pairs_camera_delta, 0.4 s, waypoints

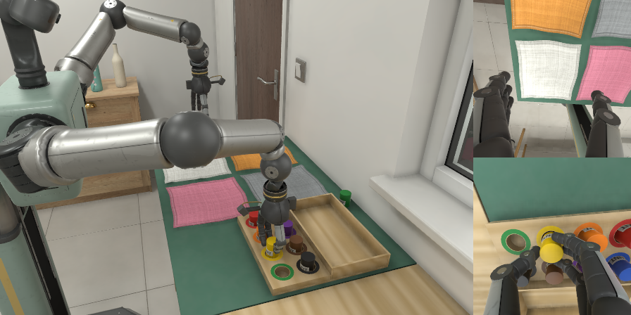R 99 227 985, 2 89 46, -27 -44 86, 32, tips 0 -26 145, 23 8 146, 0 24 146, -23 6 147. L -132 -172 1412, 2 89 46, 27 44 -86, 126, tips 0 76 145, 23 -74 147, 0 -74 147, -23 -74 147. Base. Camera 721, -2 -89 -46

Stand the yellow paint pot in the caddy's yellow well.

R: position x=+1 y=+11 z=+5 rotation rx=+0.0 ry=+0.1 rz=-0.1 grip=-15 thumb thumb_x=+0 thumb_y=+9 thumb_z=-2 index index_x=+0 index_y=-4 index_z=-2 middle middle_x=+0 middle_y=-4 middle_z=-1 ring ring_x=+0 ring_y=-4 ring_z=-2 | L: position x=+0 y=+0 z=+0 rotation rx=+0.0 ry=+0.0 rz=+0.0 | base forward=+0 left=+0 turn_left=+0.0
